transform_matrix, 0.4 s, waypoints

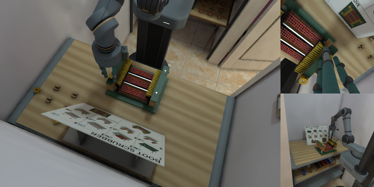R 553 -21 151, 0 -1 -100, 100 -8 0, 36. Base. Camera 887 208 838, -40 -11 -91, -37 93 5
matrix: 0.084 0.996 -0.004 0.553 0.996 -0.084 -0.006 -0.021 -0.007 -0.004 -1.000 0.151; gripper: 0.036
base: 0.000 0.000 0.000

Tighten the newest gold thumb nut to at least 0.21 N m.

matrix: 0.080 0.997 -0.005 0.553 0.997 -0.080 -0.005 -0.020 -0.006 -0.005 -1.000 0.151; gripper: 0.021
base: 0.000 0.001 0.000
